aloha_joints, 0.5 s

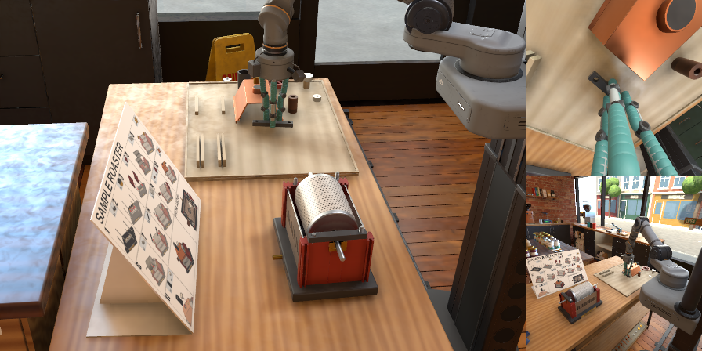R joints 35 -12 51 105 -7 28 -21, 533 -236 50, 0 0 -100, -14 -99 0, 25. Torso joints 875. Base. Camera 743 1319 877, -10 -83 -54, -99 11 2
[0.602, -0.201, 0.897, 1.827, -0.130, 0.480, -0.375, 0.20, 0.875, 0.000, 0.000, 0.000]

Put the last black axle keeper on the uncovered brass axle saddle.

[0.417, -0.152, 0.718, 2.041, -0.120, 0.444, 0.324, 0.13, 0.875, 0.000, 0.000, 0.000]
